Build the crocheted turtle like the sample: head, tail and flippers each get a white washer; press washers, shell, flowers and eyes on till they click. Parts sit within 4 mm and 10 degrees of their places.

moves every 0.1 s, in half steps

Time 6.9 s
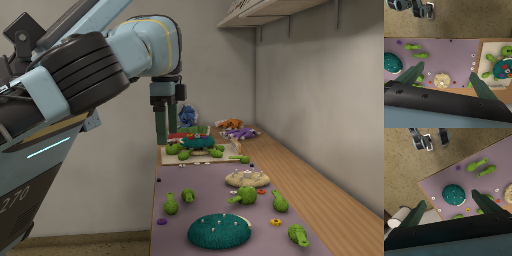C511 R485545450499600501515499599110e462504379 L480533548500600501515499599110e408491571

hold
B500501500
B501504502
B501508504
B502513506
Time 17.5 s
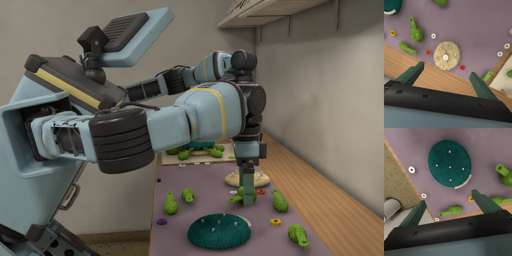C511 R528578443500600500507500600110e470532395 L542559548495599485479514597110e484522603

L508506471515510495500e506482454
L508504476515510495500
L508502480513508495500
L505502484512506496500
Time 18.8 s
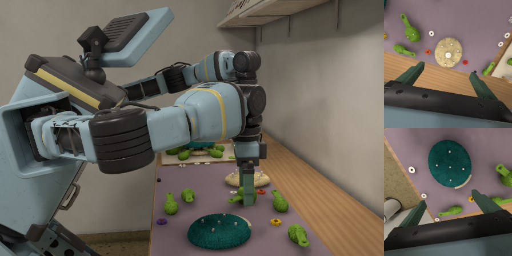C511 R528578443500600500507500600110e470533395 L544561541500600500489500599102e486519589

L502560499502498499460e502518513
L502582499500500500460
L500594500500500500471
L500590500
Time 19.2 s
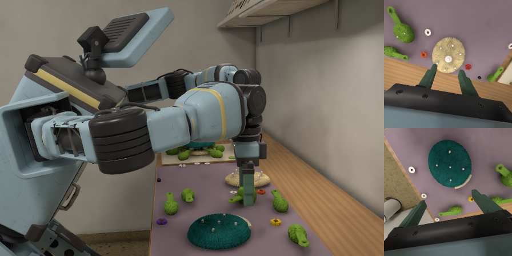C511 R528578443500600500507500600110e470533395 L544577540500600501488499599045e487526592

L500568500
L500540500
L500518500
hold
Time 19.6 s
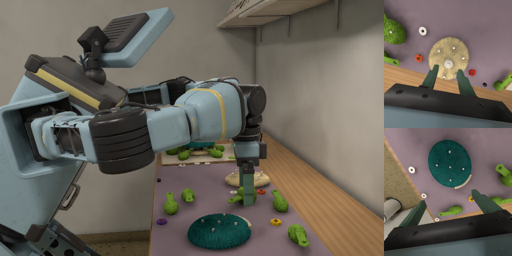C511 R528578443500600500507500600110e470533395 L544587540500600500488500599044e488532593

hold
hold
L503508501
L504518503
L505534504
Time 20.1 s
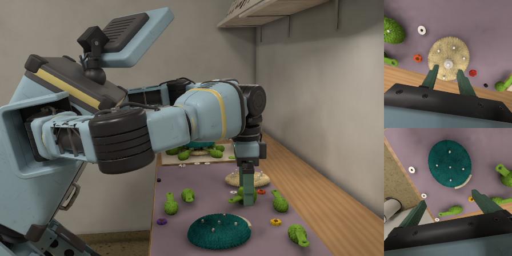C511 R528578443500600500507500600110e470533395 L545589541500600500488500599044e488533593

L505542504
L501546502e504520498
L500538500e500510500
L500526500e500508500
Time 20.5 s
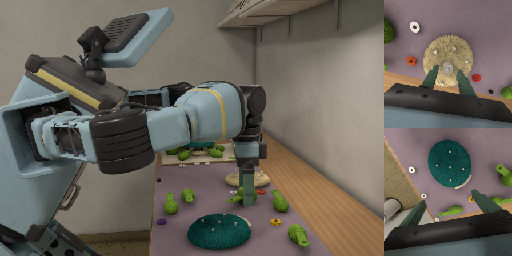C511 R528578443500600500507500600110e470533395 L545598541500600501488500599044e488537593

L500516500500500500460
L500508500500500500460
L500502500500500500460
L500500500
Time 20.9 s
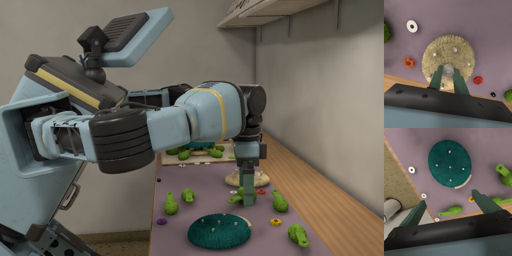C511 R528578443500600500507500600110e470532395 L545600541500600500488500599026e488538593

L500498500
L500486500
L496476500500502500500
L467472501500514500500
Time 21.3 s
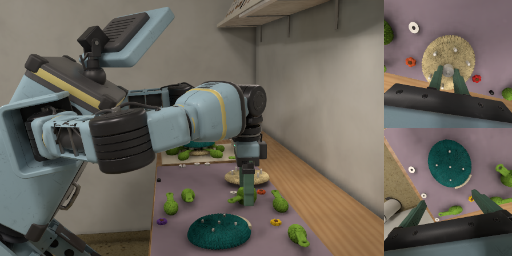C511 R529578443500600500507500600110e470532395 L544598541500600501490500600025e488537593

L434476502500528500500
L412484504500538500500
L403494503498544501500e484488562
L401502504499544503500e484490553
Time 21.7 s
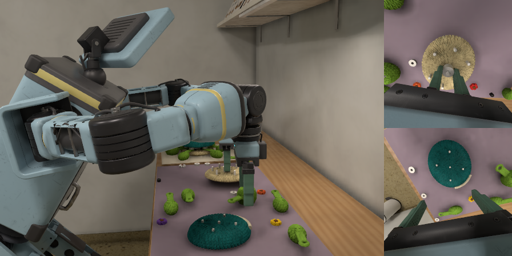C511 R528578443500600500507500600110e470533395 L525595542501600500519500598025e485534606

L405506504501540502500e483494547
L432514503500530500500e489500531
L460522500500518500500
L482524500501508502500
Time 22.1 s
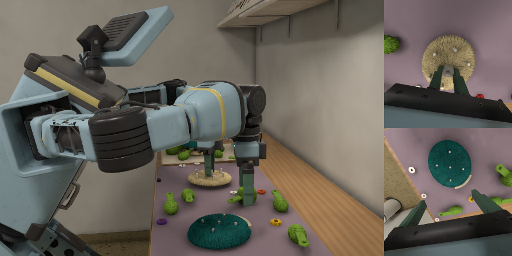C511 R528578443500600500507500600110e470532395 L512599542501600500537500593025e483534613

L495516498
hold
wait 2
L500500500
L500500500500500500510
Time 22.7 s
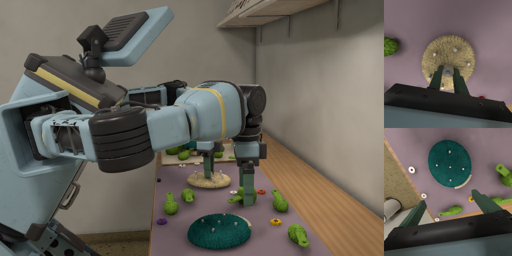C511 R528578443500600500507500600110e470532395 L512600542500600500538500593025e483535613

hold
hold
hold
L500498500
L500488500
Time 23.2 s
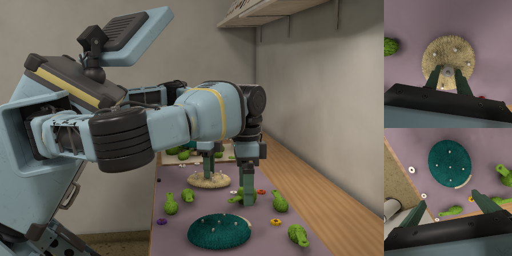C511 R528578443500600500507500600110e470532395 L512600542500600500538500593035e483535613

L496476497500502500500
L487462484500512500500
L476456465500524500500
L459468438500542500500
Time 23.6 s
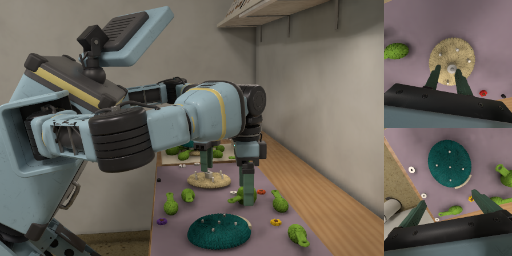C511 R528578443500600500507500600110e470532395 L509593538500600500546500589035e484532611

L444484416500556500500e518488435
L437496407500564500500e518492426
L436498405500566500500e516498418
L436500405500566500500e513504415
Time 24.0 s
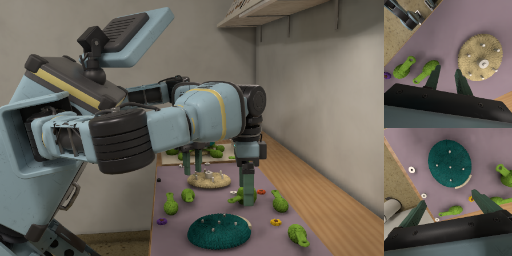C511 R528578443500600500507500600110e470533395 L496591519500600500581500559035e487530596

L437502407498564501500e508506410
L444506416498556501500e503504422
L453508430500546500500
L467510454500532500500
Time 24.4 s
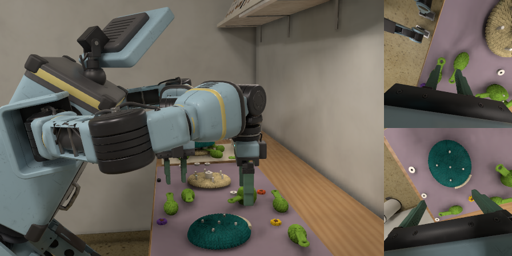C511 R528578443500600500507500600110e470533395 L484592501500600500598500520035e488531578

L482512473500518500500
L493508490498508501500
L498504496
hold
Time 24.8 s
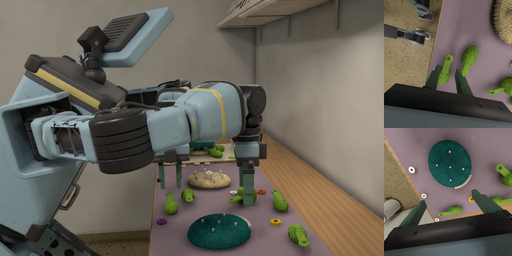C511 R528578443500600500507500600110e470533395 L482594497500600500599500511035e488533574

L500500500
hold
L497508499
L497518499500502500500
L496530500
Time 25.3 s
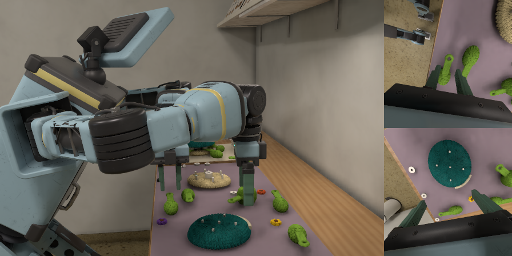C511 R528578443500600500507500600110e470533395 L481595497500600500599500511035e488534574

L497536499500502500500
L499530498
L500518500500500500465
hold
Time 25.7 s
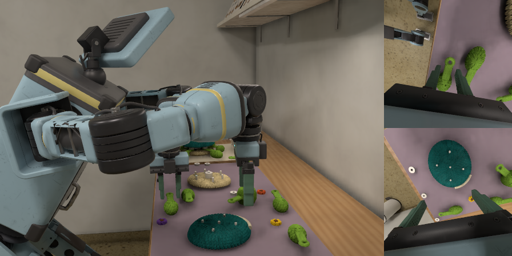C511 R528578443500600500507500600110e470533395 L481601497500600500599500510035e488537574

L500502500
hold
L500498500
L500488500
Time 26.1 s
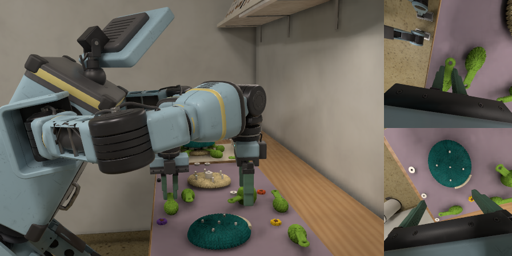C511 R528578443500600500507500600110e470533395 L481602497500600500599500510018e488537574

L501474502
L507454510500492500500
L516442519500480500500e498462519
L536452540500460500500e499466538
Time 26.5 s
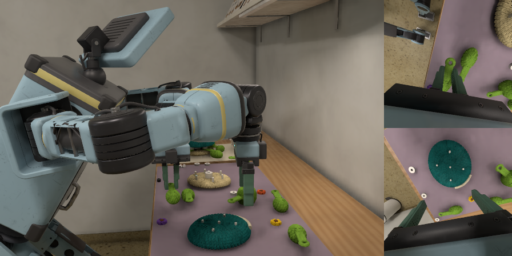C511 R528578443500600500507500600110e470532395 L482593499500600499599500517018e488532576

L555472559500440500500e500478556
L562488569501430502500
L564494568500430500500
L561500567502430499500
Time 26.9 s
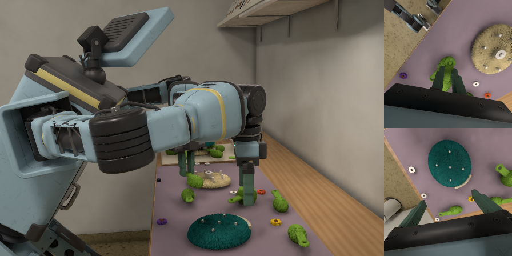C511 R528578443500600500507500600110e470532395 L495589513500600499579501561018e488529590

L563500567502430499500
L564500568500430500500e492492554
L562500569500430500500
L562498569500430500500
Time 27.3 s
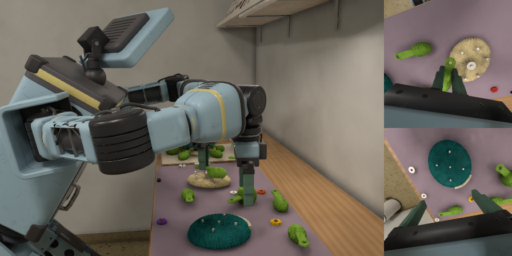C511 R528578443500600500507500600110e470533395 L509589528500600500537500593018e486529602

L561500567500430500500
L561504567500430500500
L560504566502432499500e490500530
L555508559502438499500e494498519
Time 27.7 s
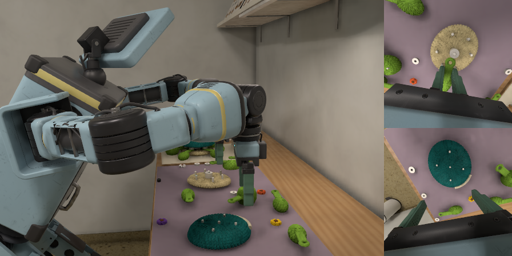C511 R528578443500600500507500600110e470533395 L522589543500600500485500599018e484529610

L546510551500448500500
L532516536500464500500
L519514520500480500500
L508508507500492500500
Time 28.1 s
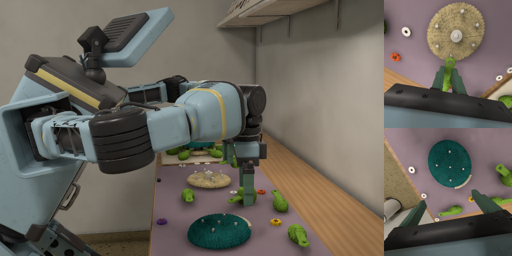C511 R528578443500600500507500600110e470533395 L530592551500600500457500590018e483531612

L504502503
hold
hold
L492508497
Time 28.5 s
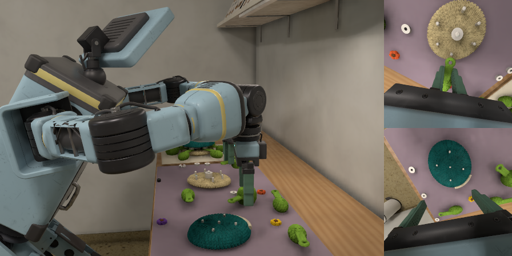C511 R528578443500600500507500600110e470533395 L530593551500600500456500590018e483531612

L487514496
L488522495500498500500
L491528496
L495526498
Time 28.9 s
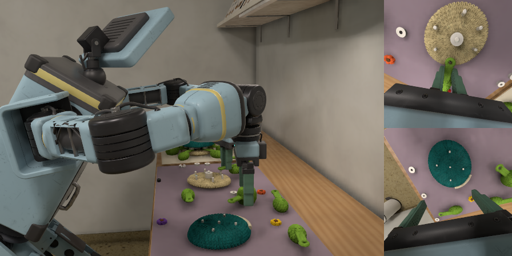C511 R528578443500600500507500600110e470533395 L527598550500600500455500590018e483533613

L498518501
L500514500
L500518500
L502514499
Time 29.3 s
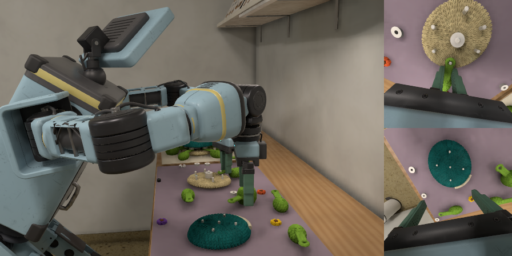C511 R528578443500600500507500600110e470533395 L527601550500600500455500590018e483535613

L500512500
hold
hold
L500502500500500500510
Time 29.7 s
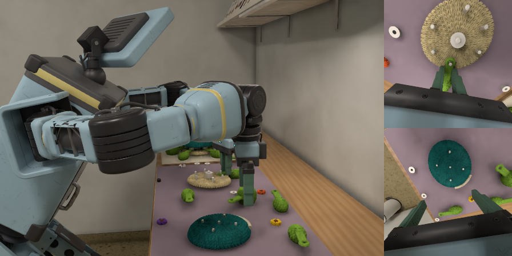C511 R528578443500600500507500600110e470533395 L527602550500600500456500590018e483536613

hold
hold
hold
L500498500
L500490500
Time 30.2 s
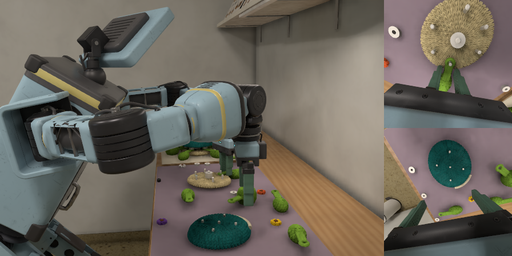C511 R528578443500600500507500600110e470533395 L527602550500600500456500590028e483536613

L501476502e498480501
L504458512500504500500
L509450527500508500503
L519460560500516500500
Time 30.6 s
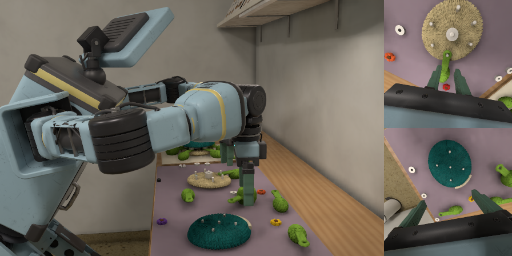C511 R528578443500600500507500600110e470533395 L529593554500600500460500592031e482532615

L528478589500524500500
L533492604500528500500e475500551
L534498606500530500500e477498543
L535500603500528500500
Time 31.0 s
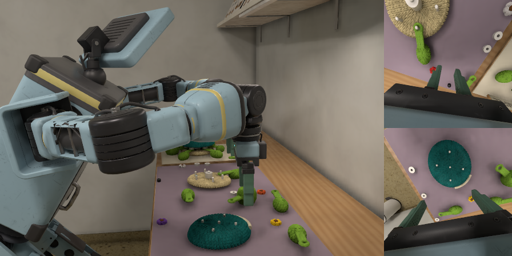C511 R528578443500600500507500600110e470533395 L536591577500600500480500598031e477531625

L534502602500528500503
L529508591500526500500
L523508576502520499500
L517510550502514499500
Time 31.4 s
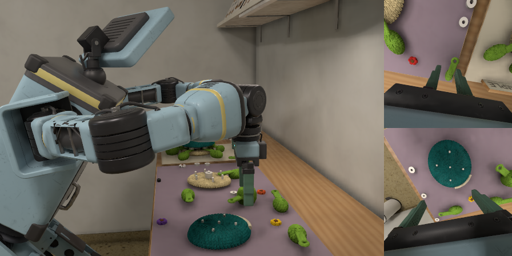C511 R528578443500600500507500600110e470533395 L542592595500600500497500600034e474534631

L510510529500508500500
L504506512
hold
L500500500
hold
L500502500
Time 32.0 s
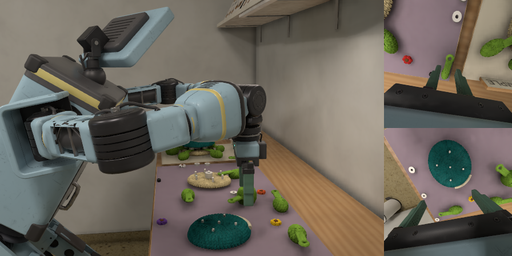C511 R528578443500600500507500600110e470532395 L543594597500600500499500600034e473535631

L502510499500502500500
L503520501500504500500
L501530502
L500534500499502498500e499508503
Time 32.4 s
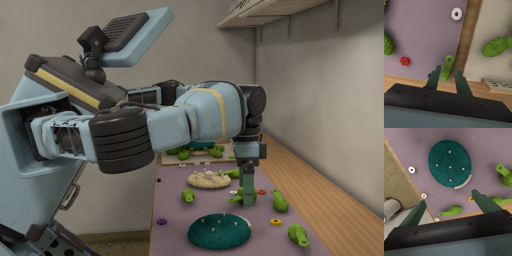C511 R528578443500600500507500600110e470532395 L543598597499600500501500600034e474537631

L500528500
L500518500500500500466
hold
hold
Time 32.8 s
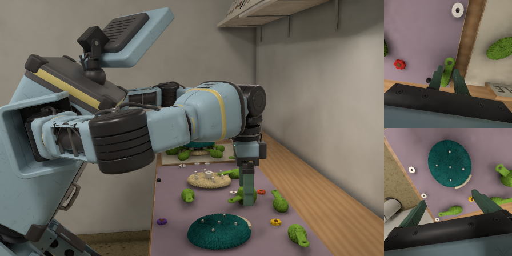C511 R528578443500600500507500600110e470533395 L543602597500600500501500600019e474538631

hold
L500498500
L500486500
L499472498500504500500
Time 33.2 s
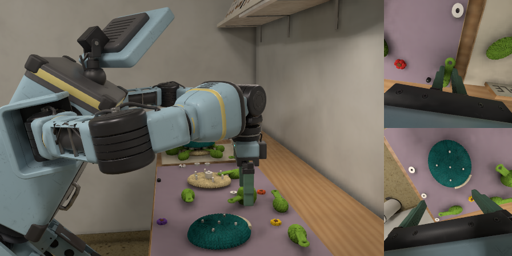C511 R528578443500600500507500600110e470533395 L543601597500600500501500600018e474537631

L493456495500516500500
L485446488500530500500
L475458477500550500500
L468478469500568500500e493486508
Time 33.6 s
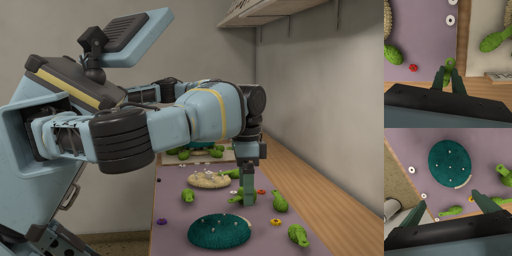C511 R528578443500600500507500600110e470533395 L540591595500600500524500597018e472534633

L465490466500574500500e493488508
L463494467500576500500
L463496467500576500500
L463498467500574500500
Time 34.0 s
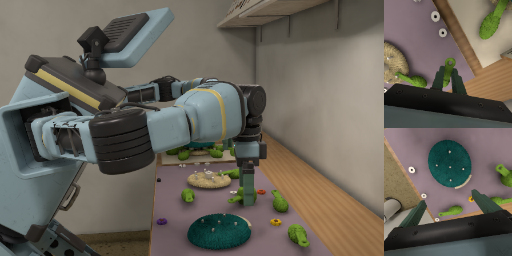C511 R528578443500600500507500600110e470533395 L532589587500600500573500569018e471532635

L465500466500574500500e497500504
L465500466500576500500e496498505
L462498465498576501500e500498500
L463500467498576501500e500498500
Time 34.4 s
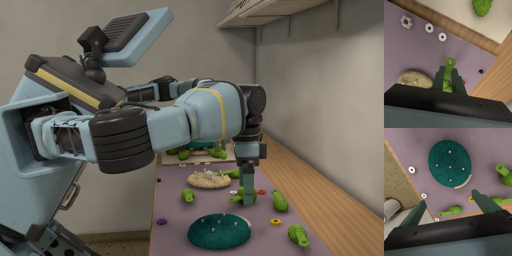C511 R528578443500600500507500600110e470532395 L524589580500600500598500519018e470532635

L465502466500576500500
L465500466500574500500
L463498467500574500500
L463500467500576500500e503498496
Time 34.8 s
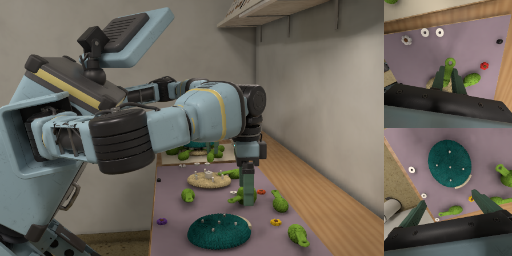C511 R528578443500600500507500600110e470533395 L516589573500600500593500463018e470533635

L464502465500576500500e505496493
L464500465498576501500e505498493
L463500467498574501500e505500493
L463500467500574500500
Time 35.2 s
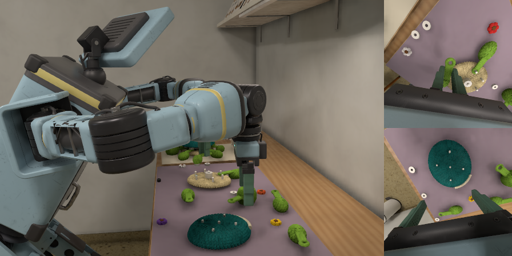C511 R528578443500600500507500600110e470532395 L508589565500600500558500418018e471532634

L463504467500576500500
L465502466500576500500
L465504466500576500500e511500486
L465504466500574500500e511496483
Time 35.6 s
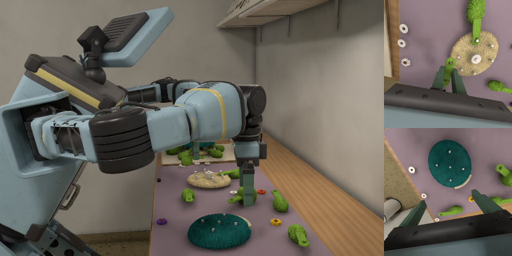C511 R528578443500600500507500600110e470532395 L500590558500600500504500400018e474533631

L467506470498568501500
L471508474498558501500
L479512481500542500500
L487512488500526500500
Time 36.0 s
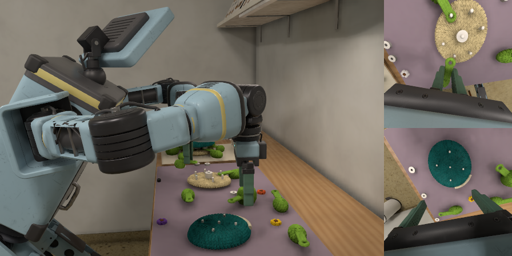C511 R528578443500600500507500600110e470533395 L494592552500600500461500408018e476534628

L495508496
L499504498500502500500
hold
L500500500
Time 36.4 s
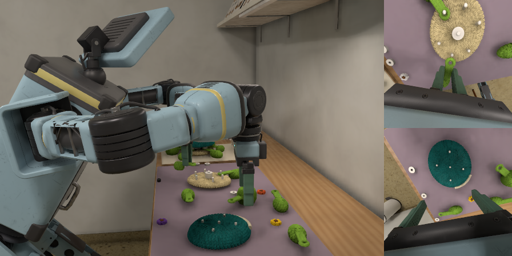C511 R528578443500600500507500600110e470533395 L493593552500600500457500410018e476535627

hold
L504504495
L511512490500502500500
L511522490
L508526494
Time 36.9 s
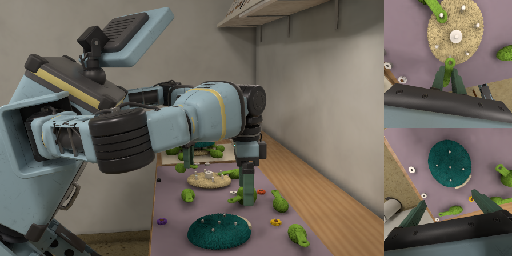C511 R528578443500600500507500600110e470533395 L495595550500600500456500410018e477537625

L504522498
L500516500
L500514500
L500516500
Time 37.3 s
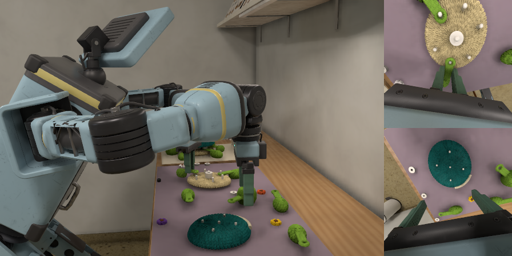C511 R528578443500600500507500600110e470533395 L495599550500600500456500410018e478539625

L500514500
L500512500
hold
hold
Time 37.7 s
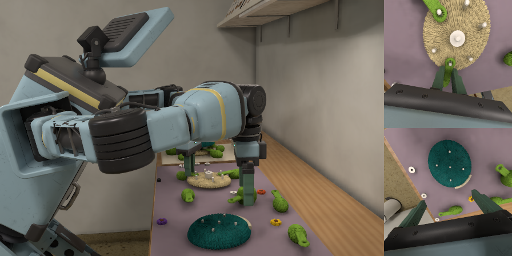C511 R528578443500600500507500600110e470533395 L495602550500600500456500410018e478540625

R500500513500492500495 L500502500500500500510
R500500531500484500478 L500500500
R501500560500472500500 L500488500e501486497
R501500585500460500475 L500470500
